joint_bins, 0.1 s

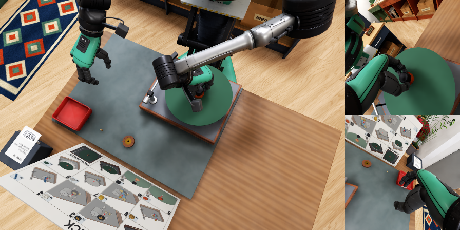R joints 111 55 -92 109 -114 83 -111, 556 -209 1036, 0 -1 -100, 97 -25 0, 49, tips 15 15 124, 24 79 125, 6 79 125, -10 40 66, -21 39 60. L joints 118 14 -116 74 -52 111 20, 469 97 978, 1 -2 -100, 84 -54 2, 24, tips 17 -26 124, 25 -64 126, 6 -65 125, -10 -42 57, -22 -41 51. Torso joints 231. Base. Camera 745 163 1588, -25 -18 -95, -40 92 -6

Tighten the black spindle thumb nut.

128 128 128 128 128 128 128 131 128 128 128 128 128 128 128 128 128 128 128 128 128 128 128 131 129 129 142 109 126 100 24 128 128 128 128 128 128 128 128 128 128 128 128 128 128 128 128 128 128 128
